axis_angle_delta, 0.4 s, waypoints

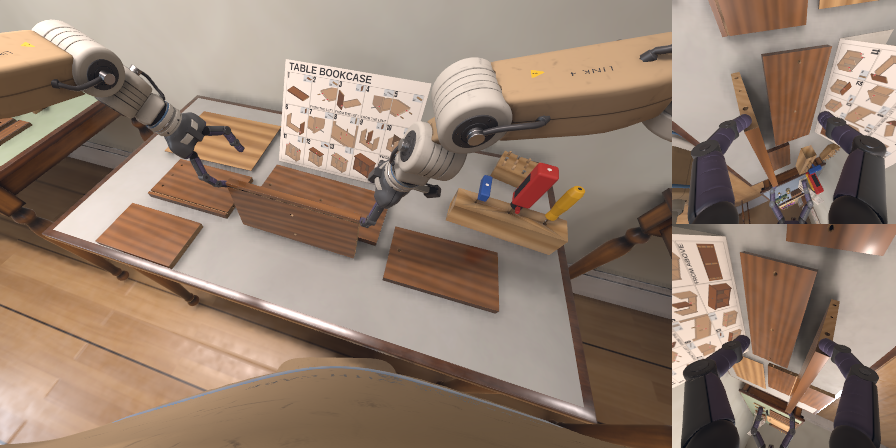R 461 -67 189, 40 23 -89, -91 23 -35, 82, tips 0 -49 146, 0 50 147. L 562 257 189, 19 -44 -88, 89 -30 34, 79, tips 0 48 146, 0 -47 147. Base. Head 1 55. Camera 92 2 630, 56 0 -83, 1 -100 0

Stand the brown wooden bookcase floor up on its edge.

right position: 0.3 1.0 0.4; rotation: 0.82 -0.17 -0.55 2.9; gripper: 6.5; thumb: 0.0 0.0 0.0; index: 0.0 -0.8 0.0
left position: -0.2 -1.0 0.1; rotation: -0.82 0.31 0.48 2.0; gripper: 7.6; index: 0.0 0.2 0.0
base: 0.0 0.0 0.0
